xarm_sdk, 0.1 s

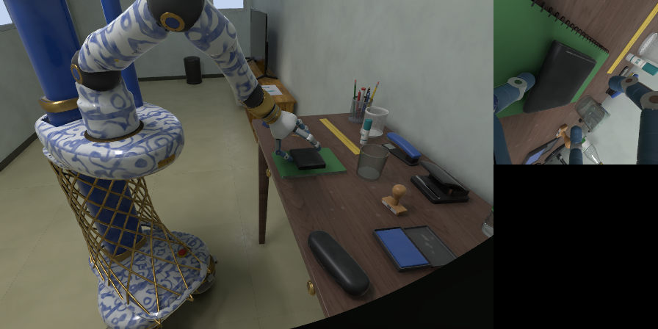R 483 382 69, 51 48 -71, 50 50 70, 101, tips 0 -65 144, 48 28 147, -48 28 147. Camera 800 -343 501, -51 67 -55, 80 60 -1
arm.set_servo_cartesian([483.1, 381.6, 69.4, 135.3, 0.9, 134.2])
arm.set_gripper_position(603)
arm.move_thumb(0.0, -64.7, 143.7)
arm.move_index(47.7, 28.0, 146.7)
arm.move_middle(-47.5, 28.0, 147.1)

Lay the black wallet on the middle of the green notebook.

arm.set_servo_cartesian([482.7, 381.2, 67.0, 135.3, 0.9, 134.2])
arm.set_gripper_position(633)
arm.move_thumb(0.0, -71.6, 144.6)
arm.move_index(48.1, 28.1, 146.2)
arm.move_middle(-48.0, 28.4, 147.1)
